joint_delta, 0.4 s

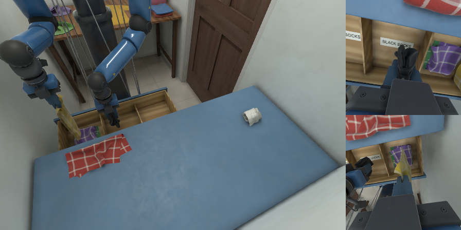R joints 8 -23 129 0 -106 -8, 287 -244 929, 0 0 -100, 0 -100 0, 3. L joints -53 2 76 0 -79 53, 292 -69 767, 0 1 -100, 0 -100 -1, 27. Torso joints 787. Base. Camera 868 -17 1444, -55 27 -79, 41 91 2

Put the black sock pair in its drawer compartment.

R500500500500500500497 L497539376500587504499 B500500500
